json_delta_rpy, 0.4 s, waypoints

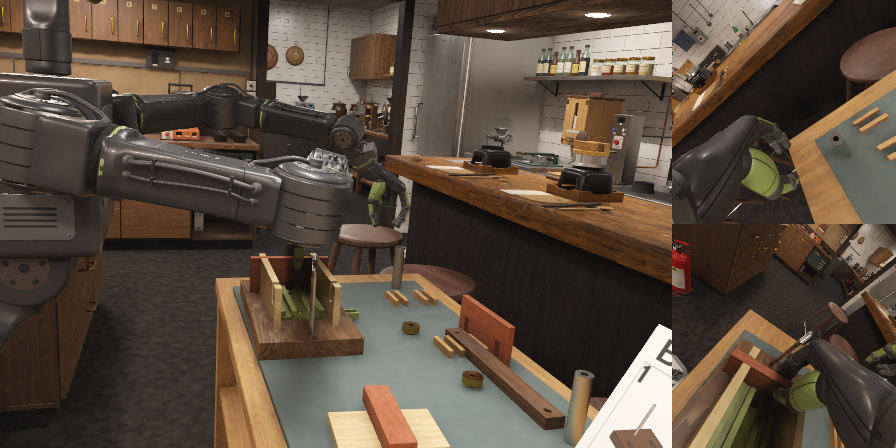R 431 79 102, -3 2 -100, 6 100 1, 8, tips 15 36 125, 24 59 126, 7 59 125, -10 43 56, -22 42 51. L 676 240 145, 0 0 -100, -100 0 0, 36, tips 15 -21 125, 24 -72 125, 6 -73 125, -10 -40 66, -21 -39 59. Base. Camera 179 -949 422, 29 93 -22, 96 -29 7

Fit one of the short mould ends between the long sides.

{"right": {"position": {"x": 0.1, "y": -0.1, "z": 0.2}, "grip": 0.32, "thumb": {"thumb_x": -0.1, "thumb_y": -12.0, "thumb_z": -0.7}, "index": {"index_x": 0.1, "index_y": 10.6, "index_z": -0.8}, "middle": {"middle_x": 0.0, "middle_y": 11.6, "middle_z": -0.7}, "ring": {"ring_x": 0.0, "ring_y": -2.0, "ring_z": 6.0}, "little": {"little_x": 1.0, "little_y": -3.0, "little_z": 3.0}}, "left": {"grip": 0.38, "thumb": {"thumb_x": -0.1, "thumb_y": -0.1, "thumb_z": 0.0}, "index": {"index_x": -0.1, "index_y": -0.8, "index_z": -0.1}, "ring": {"ring_x": -0.1, "ring_y": 0.3, "ring_z": -0.4}, "little": {"little_x": 0.3, "little_y": 0.0, "little_z": 0.0}}}
